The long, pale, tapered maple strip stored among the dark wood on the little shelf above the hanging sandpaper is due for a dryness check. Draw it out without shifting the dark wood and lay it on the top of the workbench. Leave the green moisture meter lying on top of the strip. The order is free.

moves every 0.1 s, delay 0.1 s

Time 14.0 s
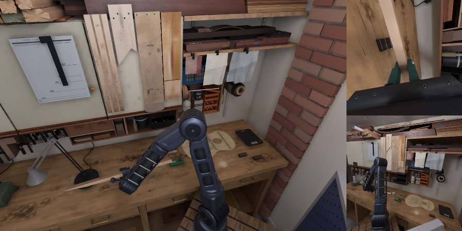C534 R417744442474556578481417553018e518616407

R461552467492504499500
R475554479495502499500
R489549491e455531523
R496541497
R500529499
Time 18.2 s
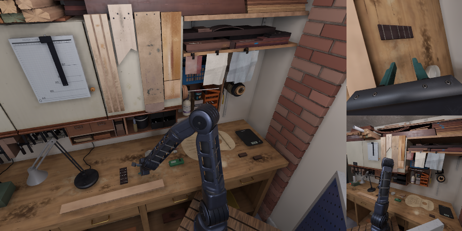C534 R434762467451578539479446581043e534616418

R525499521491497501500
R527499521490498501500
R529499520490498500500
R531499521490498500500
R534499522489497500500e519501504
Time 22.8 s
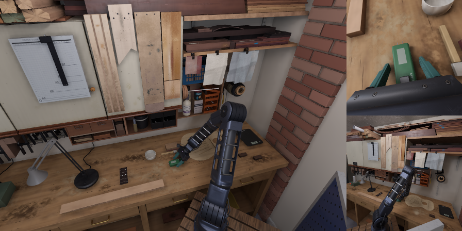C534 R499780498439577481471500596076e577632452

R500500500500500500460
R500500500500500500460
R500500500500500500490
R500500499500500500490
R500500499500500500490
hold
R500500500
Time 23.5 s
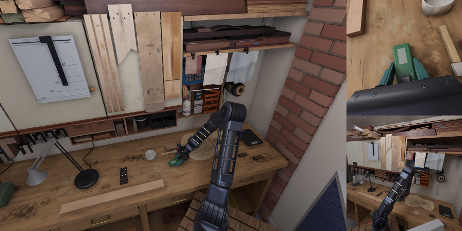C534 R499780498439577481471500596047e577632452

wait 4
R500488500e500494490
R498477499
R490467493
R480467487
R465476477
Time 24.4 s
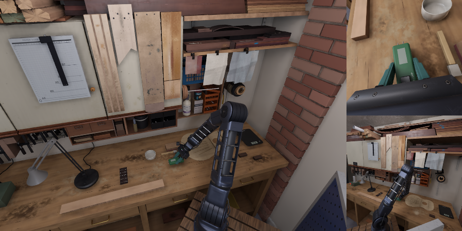C534 R498774497439577481471500596047e575628446

R453488471
R446496466e481495495
R444498464e483497499
R444499464
R444499464
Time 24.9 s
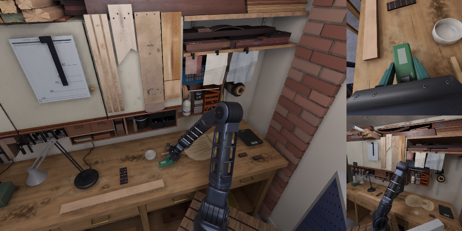C534 R478768484439577481471500596047e566623439

R445500464
R445499465500501500500
R444499465e480504511
R444499464e480506514
R444499464e478507516
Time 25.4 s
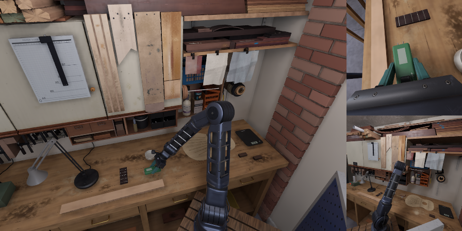C534 R452768467439577481471500596047e555623441

R444499464e473508515
R445499465e470508514
R445499465e467509514
R445499465e464509512
R444499464500501501500e460509509
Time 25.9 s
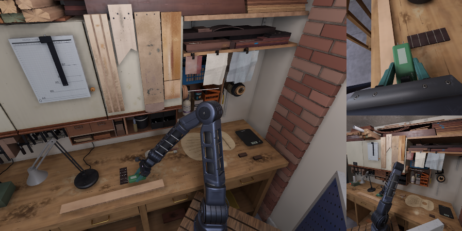C534 R427768450439577482471500596047e542627447

R444499464e457509505
R444499464e455508500
R444499465e453508495
R445500465e452508492
R452507469
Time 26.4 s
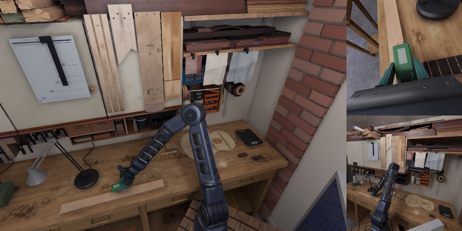C534 R401768434438577482472500596047e522630448

R461515475
R476520485
R488520492
R497513498
R499506500
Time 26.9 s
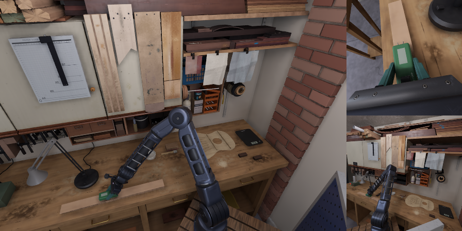C534 R385774423438577482472500596047e507639455

hold
hold
hold
hold
hold
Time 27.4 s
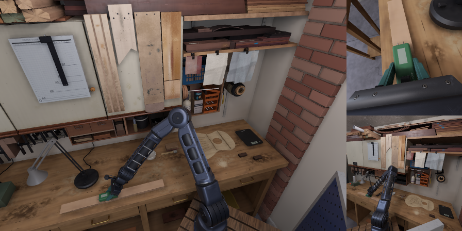C534 R385776423438577482472500596047e506642458

R501500500
R501501501
hold
R500501500
hold
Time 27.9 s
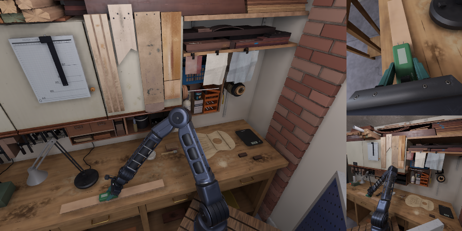C534 R385776423438576482472500596047e507642458

hold
hold
R500500500
hold
hold
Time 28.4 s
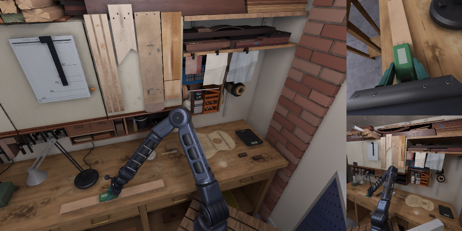C534 R385776423438576482472500596047e507642459

hold
R500500500
hold
hold
R500500499500500500529
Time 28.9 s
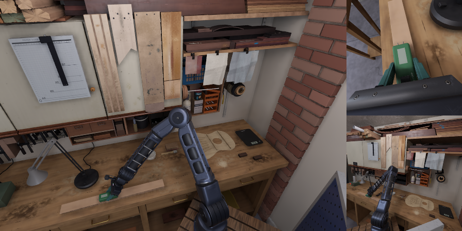C534 R385776423438576482472500596047e507642459

hold
R500500500
hold
hold
hold
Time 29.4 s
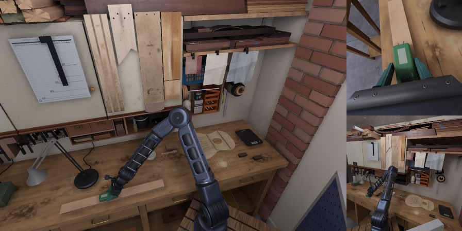C534 R385776423438576482472500596066e507642459

hold
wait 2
R504494501
R509487503
R518474505
R525464508
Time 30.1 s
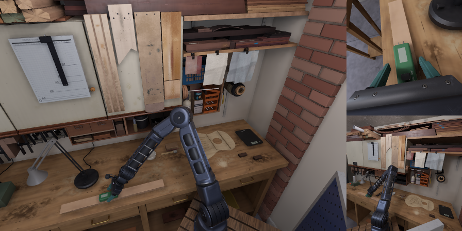C534 R387773424438576482472500596076e508640456

R531455508
R532452509
R530455508
R526462507
R517476505
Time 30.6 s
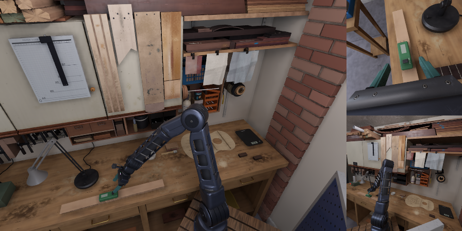C534 R401753428438576482472500596076e523620427

R508488502
hold
hold
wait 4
R500499500
hold
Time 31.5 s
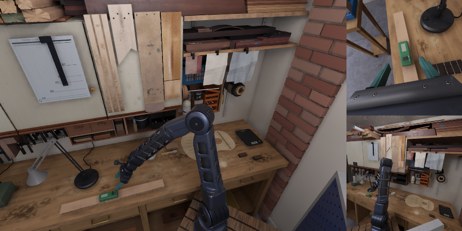C534 R404748428438576482472500596076e528616417

hold
hold
hold
hold
hold
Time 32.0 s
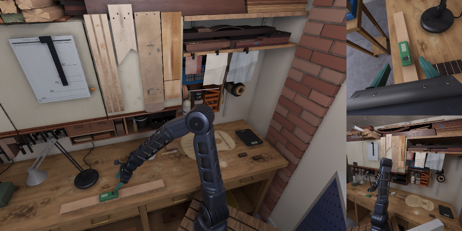C534 R404748428438576482472500596076e528616417

hold
hold
hold
hold
hold
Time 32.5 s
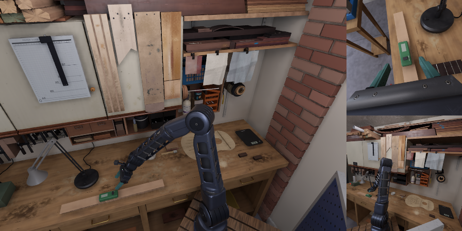C534 R404748428438576482472500596076e528616417

done
